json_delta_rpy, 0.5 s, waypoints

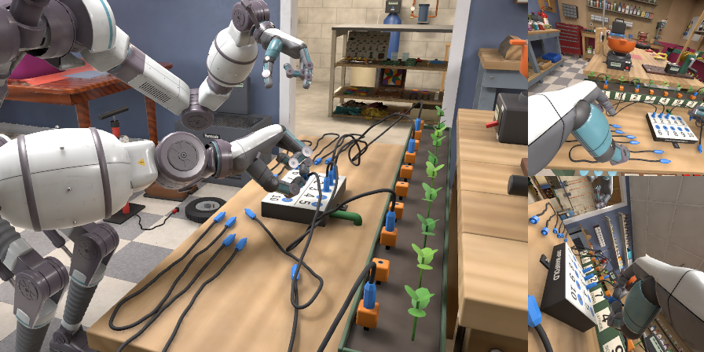R 868 -91 94, 76 31 -57, 14 78 61, 0, tips 26 42 133, 31 67 135, 9 56 79. L 695 286 198, 17 -62 -77, -96 -27 0, 50, tips 21 -10 153, 22 -106 155, 9 -54 92. Base. Camera 1084 -857 409, -35 86 -37, 93 37 0

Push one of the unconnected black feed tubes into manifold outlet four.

{"right": {"position": {"x": 2.9, "y": 21.4, "z": 3.8}, "rotation": {"roll": -13.1, "pitch": -8.4, "yaw": 13.1}, "thumb": {"thumb_x": 1.9, "thumb_y": 12.3, "thumb_z": -5.9}, "index": {"index_x": -1.2, "index_y": -12.1, "index_z": -8.1}, "middle": {"middle_x": 0.0, "middle_y": 0.1, "middle_z": 0.0}}, "left": {"position": {"x": -0.3, "y": -0.1, "z": 0.0}, "rotation": {"roll": -0.1, "pitch": 0.0, "yaw": 0.0}, "thumb": {"thumb_x": 0.4, "thumb_y": -0.5, "thumb_z": 0.0}, "index": {"index_x": 0.0, "index_y": 0.1, "index_z": 0.0}, "middle": {"middle_x": 0.0, "middle_y": -0.2, "middle_z": 0.0}}}
